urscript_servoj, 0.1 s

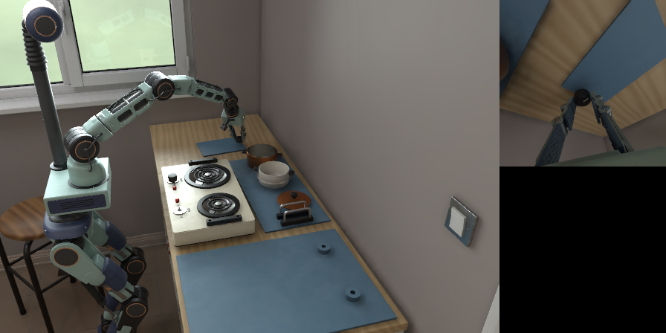R joints -19 58 8 59 15 41 -46, 701 361 63, 24 40 -88, -85 52 0, 34. Torso joints 353. Base. Camera 268 -1572 1009, 21 84 -49, 97 -25 0
servoj([-0.3255, 1.0196, 0.1380, 1.0257, 0.2604, 0.7198, -0.8087])
rq_move(193)
set_torso([0.353])
set_base([0.000, 0.000, 0.0000])

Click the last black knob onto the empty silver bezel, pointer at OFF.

servoj([-0.3735, 0.9168, 0.0626, 1.1400, 0.2677, 0.6607, -0.6387])
rq_move(213)
